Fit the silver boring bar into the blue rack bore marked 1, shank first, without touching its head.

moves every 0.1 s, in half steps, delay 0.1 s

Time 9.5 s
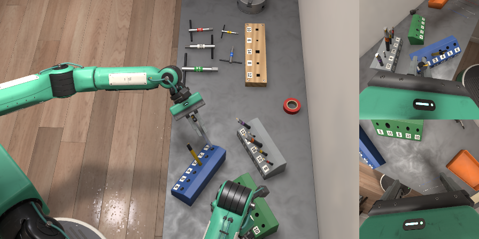C557 R519834377500600500567500426110e479817302 L503857468549555432413528460011e383837510

L501506496
L501506496
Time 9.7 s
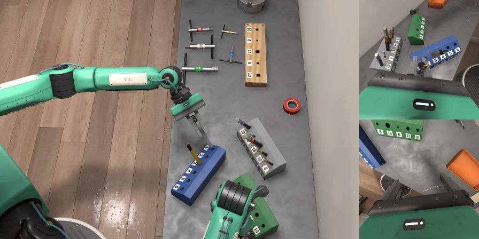C557 R519834377500600500567500426110e479817302 L504858468549555432413528460011e384837510

L502506497
L502508497
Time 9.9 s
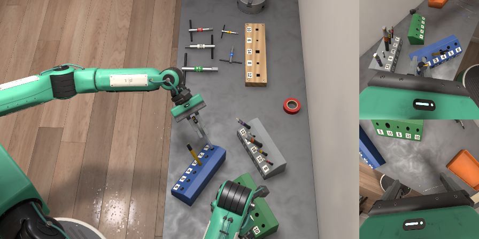C557 R519834377500600500567500426110e479817302 L504859468549555432413528460011e384837509

L500508497
L500508497
